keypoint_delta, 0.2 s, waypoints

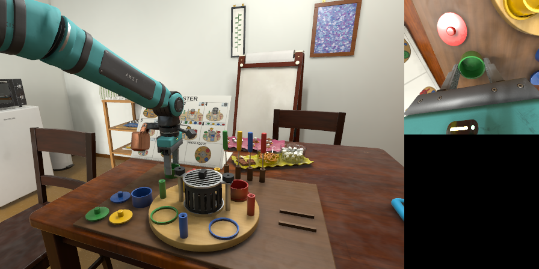R -113 319 726, 0 100 0, -26 0 -96, 55. Camera 359, -1 27 96, 100 3 0

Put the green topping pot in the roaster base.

R501462491496501494502500505
